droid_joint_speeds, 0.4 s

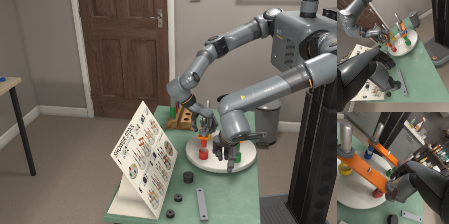R joints 70 13 -68 64 106 -94 -103, 485 72 171, 0 1 -100, -97 26 1, 44, tips 17 16 124, 26 77 125, 6 77 125, -13 40 67. L joints 82 91 -103 90 146 -64 -98, 486 400 231, 0 0 -100, 0 100 0, 49, tips 17 -14 123, 27 -79 125, 6 -79 125, -13 -40 67. Torso joints 719. Base. Camera 801 1314 916, -12 -88 -46, -99 15 -3

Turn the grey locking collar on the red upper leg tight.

[0.32, -0.42, -0.38, -0.49, -0.03, -0.45, -1.24, 0.54, 0.000, 0.000, 0.000, 0.000, 0.000, 0.000, 0.000, 0.000, 0.000, 0.000, 0.000, 0.000, 0.01, 0.00, 0.00, 0.00, 0.00, 0.00, 0.01, 0.49, 0.000, 0.000, 0.000, 0.000, 0.000, 0.000, 0.000, 0.000, 0.000, 0.000, 0.000, 0.000, -0.003, 0.000, 0.000, 0.000]
